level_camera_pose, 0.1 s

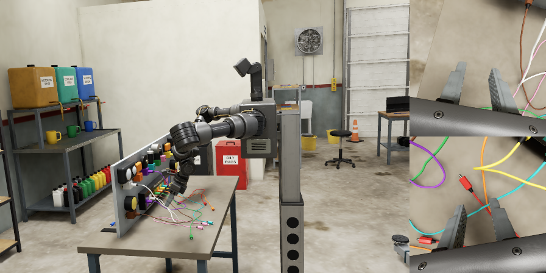R -169 667 2145, -30 94 -18, -58 -3 81, 33. L -206 600 1639, -50 87 7, 15 0 99, 33. Base. Camera 1584, -1 17 98, 100 5 0
R458667786470594482442497581033 L448650660450587507515500599033 B500500500

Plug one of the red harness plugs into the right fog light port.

R467669785484593467415504553033
